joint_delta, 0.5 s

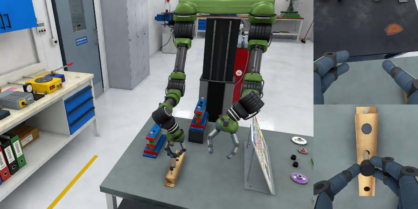R joints -2 29 66 40 -95 91, 640 -130 984, 1 0 -100, 8 -100 0, 15, tips 0 -16 144, 12 15 146, -12 17 146. L joints -3 41 69 44 -83 76, 807 96 1167, 57 -10 -82, -17 -99 0, 54, tips 0 36 146, 12 -35 146, -12 -35 146. Torso joints 783. Base. Camera 1632 105 1760, -85 -29 -43, -31 95 -1

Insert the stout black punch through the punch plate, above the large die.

R555410773508414688486t500514494i500489496m500487495 L500500500500500500501t500500500i500500500m500500500 B500500500
